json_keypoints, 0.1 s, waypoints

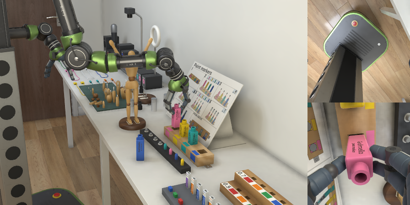R 478 -482 126, -6 1 -100, -97 25 6, 25, tips 0 -21 145, 12 21 146, -12 21 146. L 235 160 169, 0 0 -100, 57 -82 0, 126, tips 0 75 145, 12 -74 147, -12 -74 147. Base. Camera -507 -1597 697, 57 74 -34, 79 -61 1
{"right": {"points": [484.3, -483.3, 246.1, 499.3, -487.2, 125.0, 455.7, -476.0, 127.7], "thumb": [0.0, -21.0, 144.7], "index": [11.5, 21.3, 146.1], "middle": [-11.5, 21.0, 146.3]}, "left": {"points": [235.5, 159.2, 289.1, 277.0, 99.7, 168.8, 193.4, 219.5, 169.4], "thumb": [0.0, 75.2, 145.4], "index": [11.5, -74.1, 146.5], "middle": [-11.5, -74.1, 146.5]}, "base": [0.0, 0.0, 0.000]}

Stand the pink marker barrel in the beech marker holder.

{"right": {"points": [486.1, -482.2, 241.3, 494.0, -484.3, 120.7, 464.9, -476.8, 122.4], "thumb": [0.0, -10.8, 141.6], "index": [11.5, 11.9, 143.3], "middle": [-11.5, 11.3, 143.3]}, "left": {"points": [235.1, 159.0, 289.2, 276.9, 99.5, 169.0, 193.3, 219.3, 169.4]}, "base": [0.3, 0.9, 0.000]}
